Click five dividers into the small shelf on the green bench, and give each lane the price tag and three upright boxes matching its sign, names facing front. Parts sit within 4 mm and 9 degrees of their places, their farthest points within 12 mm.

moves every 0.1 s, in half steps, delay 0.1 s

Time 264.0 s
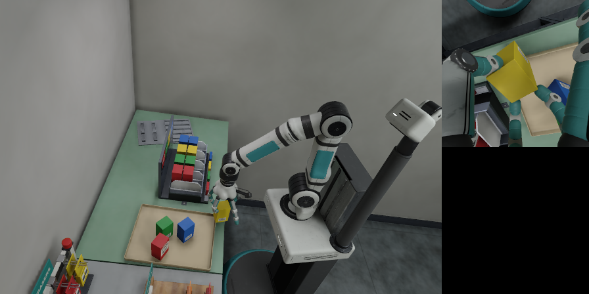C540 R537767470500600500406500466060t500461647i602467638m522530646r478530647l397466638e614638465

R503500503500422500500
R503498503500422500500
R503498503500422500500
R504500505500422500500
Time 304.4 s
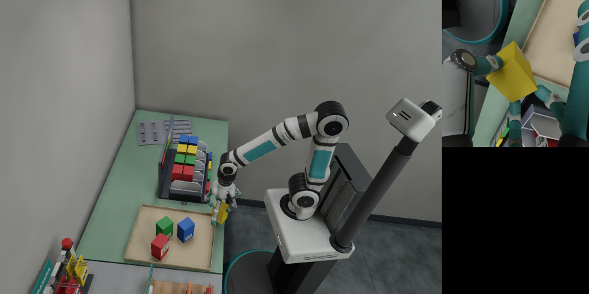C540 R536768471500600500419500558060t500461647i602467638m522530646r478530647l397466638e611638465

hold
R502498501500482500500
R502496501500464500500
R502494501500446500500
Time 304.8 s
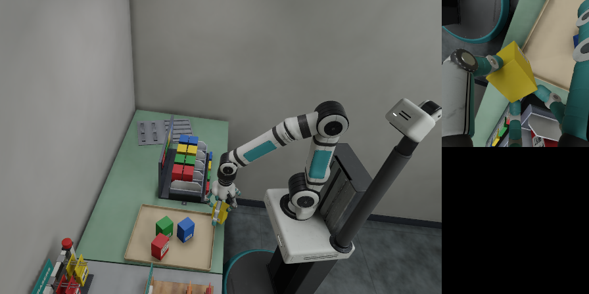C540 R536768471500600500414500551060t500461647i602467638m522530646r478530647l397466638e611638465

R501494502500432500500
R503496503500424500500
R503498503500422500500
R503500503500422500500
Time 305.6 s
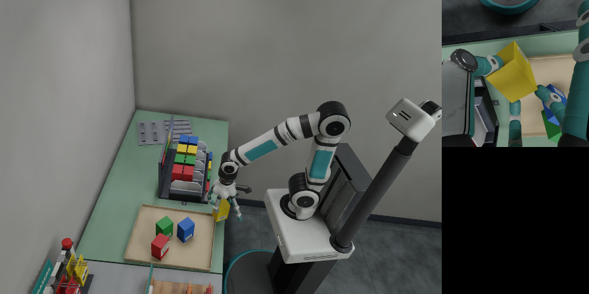C540 R537768472500600499414500449060t500461647i602467638m522530646r478530647l397466638e612638465

R503498503500422500500
R503500503500422500500
R501500504500422500500
R502498506500422500500
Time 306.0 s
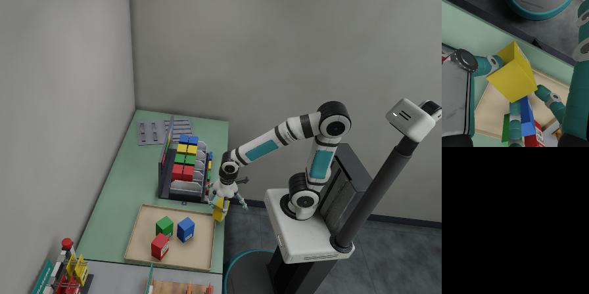C540 R537768472500600500456500410060t500461647i602467638m522530646r478530647l397466638e613638465

R502498506500422500500
R504500505500422500500
R504500505500422500500
R502500506500420500500
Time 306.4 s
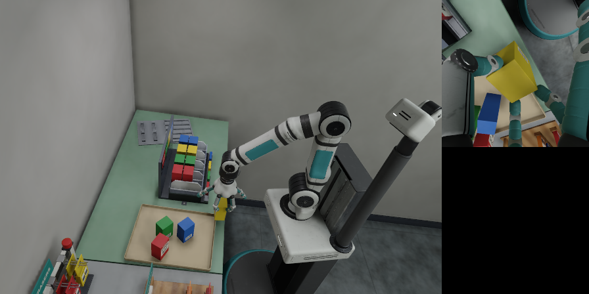C540 R537768473500600500512500401060t500461647i602467638m522530646r478530647l397466638e613638465

R502500506500422500500
R501502504500424500500
R501502504500428500500
R503502503500442500500m500497499r502498500
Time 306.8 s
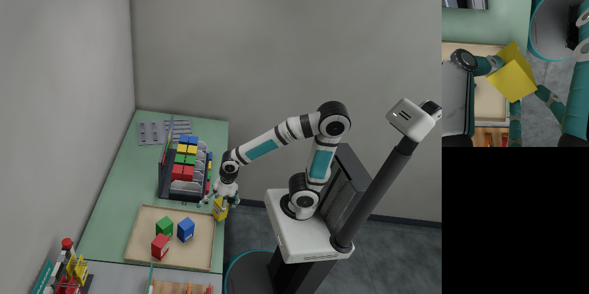C540 R538768474501600500564500423060t500461647i602467638m522530646r478530647l397466638e613638465

R503502503498460501500
R501500502498478501500
hold
hold
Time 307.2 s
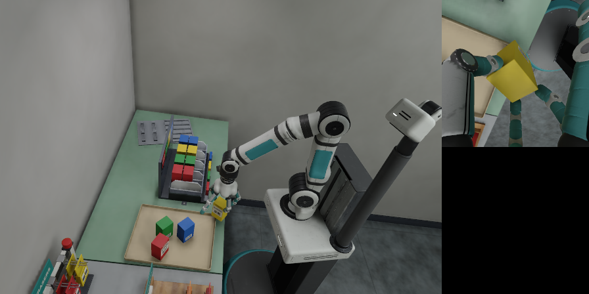C540 R538768474500600500581499442060t500461647i602467638m522530646r479531647l397466638e612638465

hold
R502482501
R502464501
R501446502
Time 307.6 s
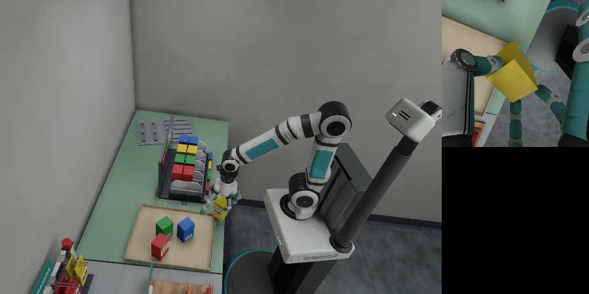C540 R538766474500600500581499442060t500461647i602467638m522530646r479531647l397466638e614638465

R501440502
R501446502
R500462500
R498480501r500497499
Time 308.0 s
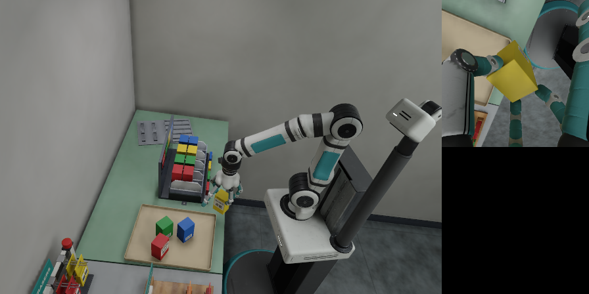C540 R538755474500600500581500442060t500461647i602467638m522530646r479531647l397466638e622638464

hold
R501498502
hold
R500498500500502500500
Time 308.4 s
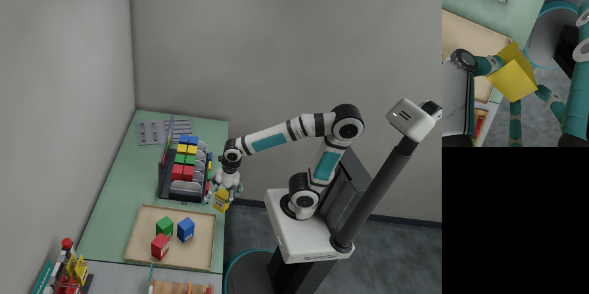C540 R538753474500600500581499442060t500461647i602467638m522530646r478530647l397466638e624638463

R493488496500516500500
R481476491500532500500
R469472484500550500500
R461478478500564500500
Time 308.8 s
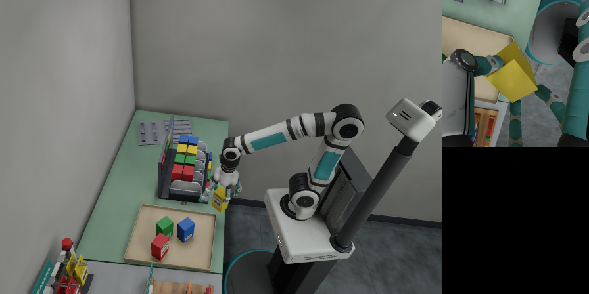C540 R535750473500600500571500429060t500461647i602467638m522530646r478530647l397466638e624638464

R456490475500570500500
R456504477500572500500
R461518480500574500500
R467528484500576500500
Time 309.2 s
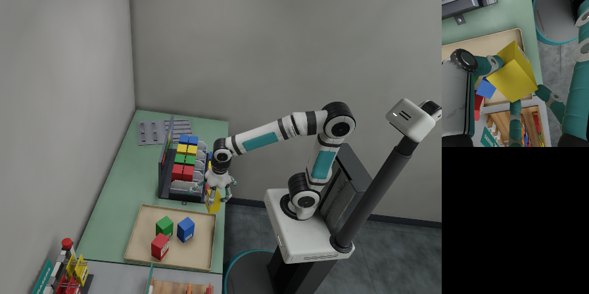C540 R526749467501600500527500404060t500461647i602467638m522530646r478530647l397466638e616638464

R473534487500576500500
R478538487501574502500
R478540489501574502500
R480544489500574500500
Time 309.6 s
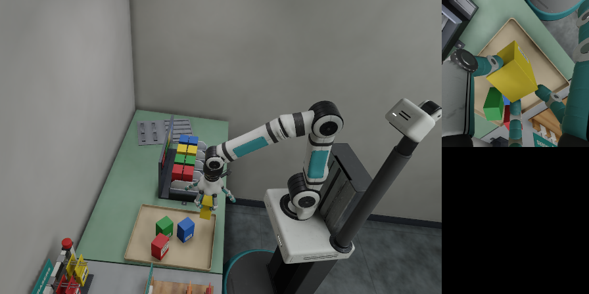C540 R520758464501600500465501406060t500461647i602467638m522530646r478530647l397466638e603638464

R483548490498572501500
R488552493498568501500
R495550497500556500500
R500548500500540500500
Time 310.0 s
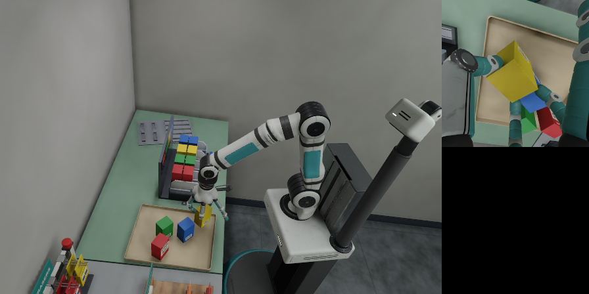C540 R517768462501600500428500430060t500461647i602467638m522530646r478530647l397466638e596640464

R501542502501522502500
R501534502t500503499m499498499
R500518500t500501500m500499500r500499500
R500504500500500500500t500499500m500501500r500501500
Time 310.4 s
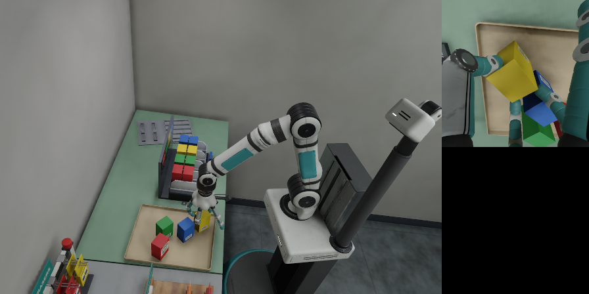C540 R516776462501600500419500441060t500461647i602467638m522530646r478530647l397466638e589642464

Rm501501500r499501500
Rt500499500m501501500r499501500
Rt500499500m501501500r499501500
Rt500497500m502503500r498503500
Rt500495500i503499497m503504500r496505500l497499497
Rt500496500i507498495m503504500l494498495
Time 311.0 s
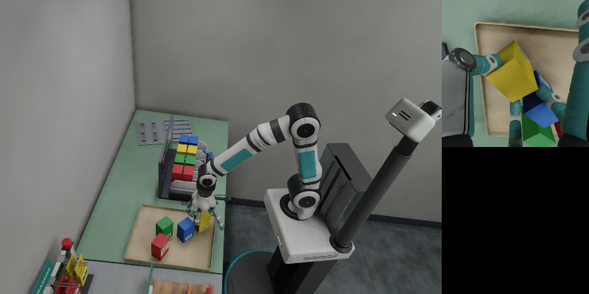C540 R516776462501600500419501441065t500458647i602467638m523532646r477532647l397466638e588642464

Rt500499500i508497493l492498494
Ri507497494l493498494
R502496501i504498496
R502482501l498499498
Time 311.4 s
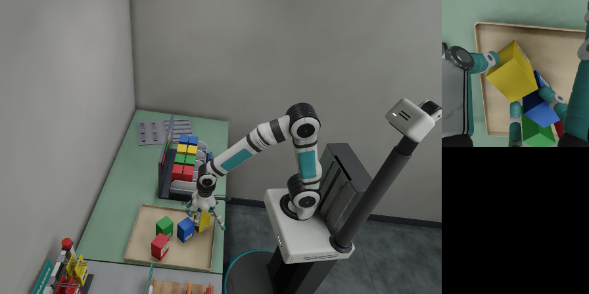C540 R516776462501600500419501441073t500455647i609465632m526536646r474536647l390464632e588642464

R502468501i502500499l498499498
R502464501499494502500i501500499
R502470501498482501500t500503499m499499500r502498499
R503478503500462500500t500506499m497496500r504495499
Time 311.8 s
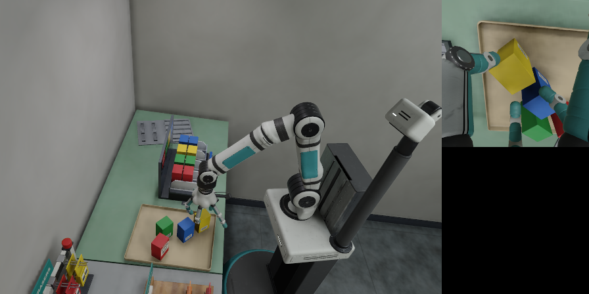C540 R516771462500600500420500440073t500455647i613463629m526536646r474536647l388463629e592641464

R503484503500446500500t500505500
R502488501500432500500t500504500
R502488501500424500500t500501500m499499500r500499500
R503488503500422500500t500503499i502499498m498498499r501498499l503501503
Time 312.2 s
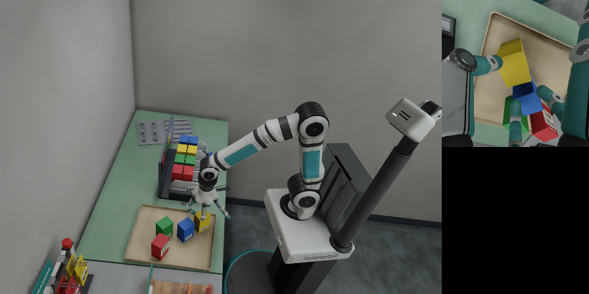C540 R516768462500600500447500415063t500461646i608465633m524532646r477532646l387463629e595640464

R504490505500422500500t500502500i504498496m498498500r501498500l499500500
R505498505500420500500t500502500i504499497l501500501
R505504505500420500500t500502500i502500498m499499500l503501503
R505506503500422500500t500499500i504499496m501501500r499501500l500500499
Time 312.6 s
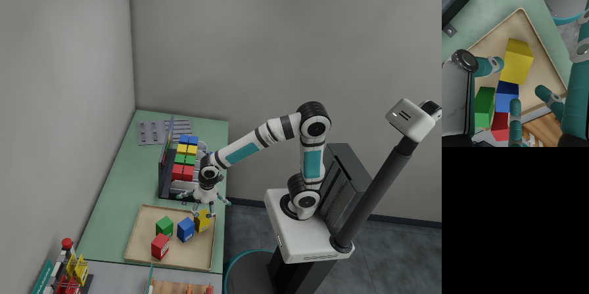C540 R517766462500600500503500400059t500463646i609464633m522530646r478530646l387463629e596640464

R504506501500428500500t500499500m500500501r500500501
R504508499500442500500
R502506499500460500500m500499500
R502502501500478500500
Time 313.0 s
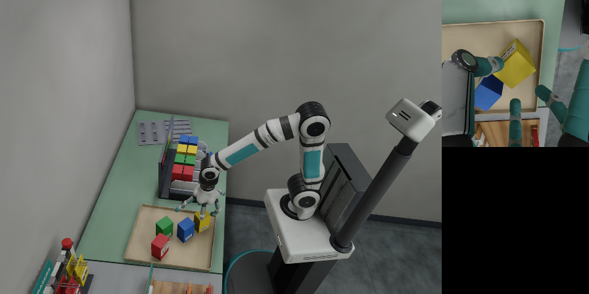C540 R518768462501600500555500416059t500462646i613464629m522531647r478530647l391465633e595640464

hold
Rl496499496
hold
R501502502
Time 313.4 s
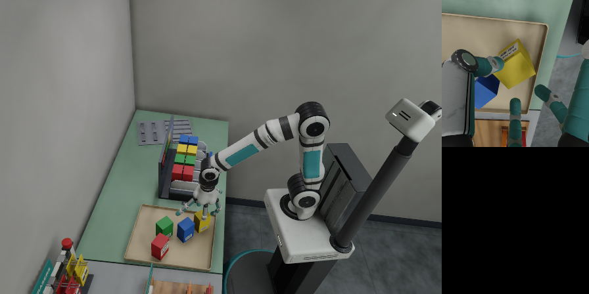C540 R518768462501600500560500420059t500462646i613463629m522530646r478530647l391465633e595640464

R500516500498502501500
R500532500499502502500
R500538500
R502536499t500501500m499499500r502498499
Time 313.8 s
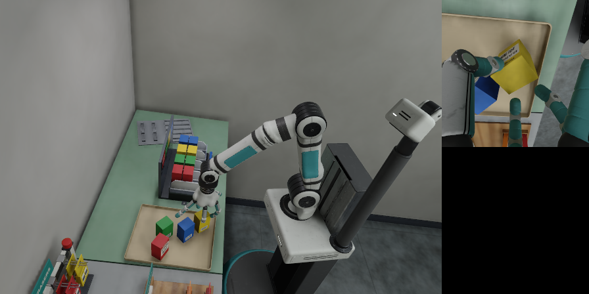C540 R517773462500600500559500419059t500462646i613463629m522530646r478530647l391465633e593640464

R502522499t500504500m497497500r504495499
R502510501
Rt500504500m497497500r503496500
Rt500504500m497496500r502497500
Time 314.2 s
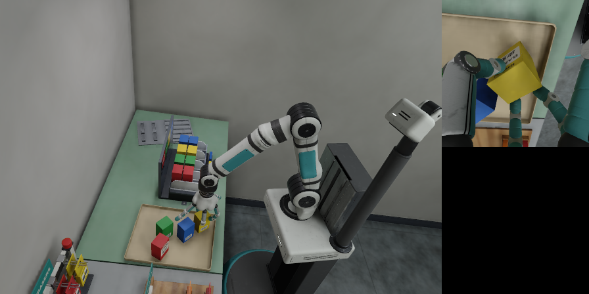C540 R517777462500600500559500419051t500466646i613463629m520527646r481526646l391465633e589642464

Rt500499500r499501500
Rt500499500m500499500r500499500
Rt500503499i497501502m499499499r502497499l497499497
Ri495501504m500499499r502497499l499500499
Rm499498499
Rl500500499
R501494502t500503499i498501502m498497499r502497499
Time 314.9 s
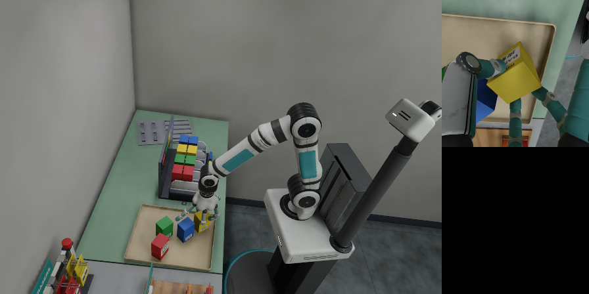C540 R517777462500600500559500419048t500467646i609464632m518526646r482525646l393466635e589642464

R502474506500506500500t500507498i496502503m496494498r504495498l500499500
R501448512501514502500t500508497i494502504m496494497r505494497l502500501
R505426534499530502500t500509497i494502505m496494497r504493497l503501502
R508418558499548504500i494502504
